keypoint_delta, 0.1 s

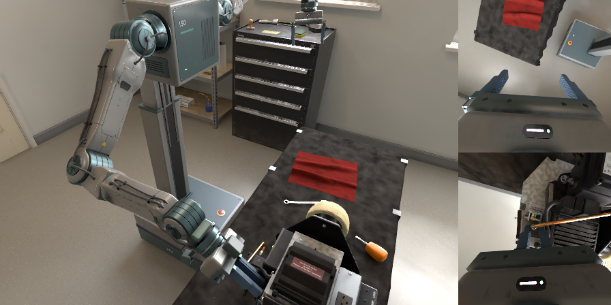R 58 581 299, 74 52 -43, 32 29 90, 17. L 342 353 1260, 5 96 -29, -96 12 24, 110. Camera 776, 0 60 80, 100 0 0

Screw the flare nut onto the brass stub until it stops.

R503500505500503505488496473 L500500500500500500500500500
